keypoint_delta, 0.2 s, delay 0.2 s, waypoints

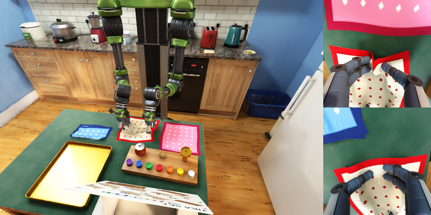R -233 720 693, 0 100 2, 23 -2 97, 21, tips 0 -17 140, 12 21 143, -12 21 143. L -67 720 663, 0 100 2, -20 2 -98, 23, tips 0 18 141, 12 -23 144, -12 -21 144. Base. Camera 1534, 0 63 78, 100 0 0

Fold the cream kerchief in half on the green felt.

R500500498498499494501499509t500492504i500503503m500503503 L499500495499500493502500506t500507503i500499502m500496502 B500500500
